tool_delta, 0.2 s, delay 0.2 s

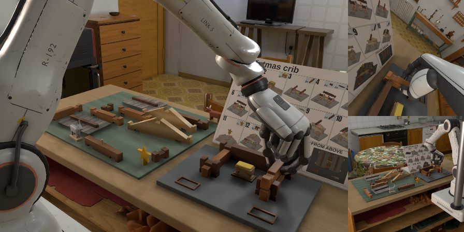R 268 424 702, -1 100 3, 80 2 -60, 15, tips 21 48 177, 34 84 178, 9 84 178, -14 60 79, -31 60 72. Base. Camera 502, 0 39 92, 100 -1 0

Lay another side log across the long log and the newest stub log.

R500500504500500500504t500499500i500501500m500501500r500499500l501500500 B500500500
